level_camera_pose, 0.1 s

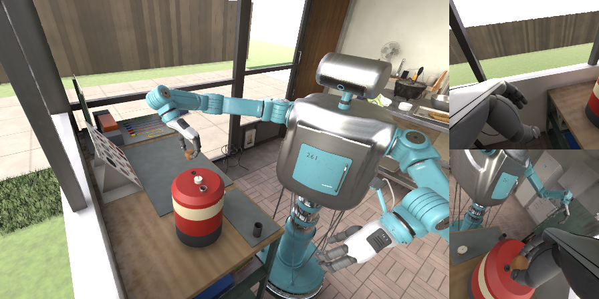R -110 464 684, 0 100 0, 87 0 -49, 25, tips 16 26 124, 21 67 125, 4 65 125. L 266 475 311, -40 83 38, 70 0 72, 50, tips 15 -14 124, 21 -79 125, 4 -79 126. Base. Camera 832, 3 55 84, 100 -5 0
R472616421500600500587500451025t500500500i500500500m500500500 L566619328460583538570500572050t500500500i500500500m500500500 B500500500

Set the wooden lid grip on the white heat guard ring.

R472616422500600500587500451010t502522493i500485496m501494498 L566619328461584538570500572050 B514531522
